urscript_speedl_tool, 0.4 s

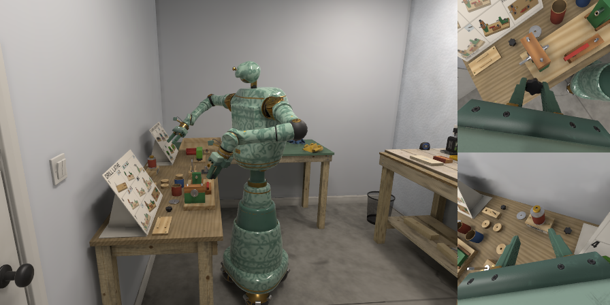R -394 417 1974, -58 64 -50, -65 0 76, 58. L -82 447 1326, -46 88 11, 63 23 74, 30. Base. Camera 619, 0 24 97, 100 1 0

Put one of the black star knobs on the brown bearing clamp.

speedl(in_tool([0.000, 0.000, 0.000, 0.00, 0.00, 0.00]), a=5) # right
rq_move(121) # right
speedl(in_tool([0.029, 0.005, 0.030, -0.22, -0.16, 0.49]), a=5) # left
rq_move(254) # left
set_base([0.000, 0.000, 0.000])
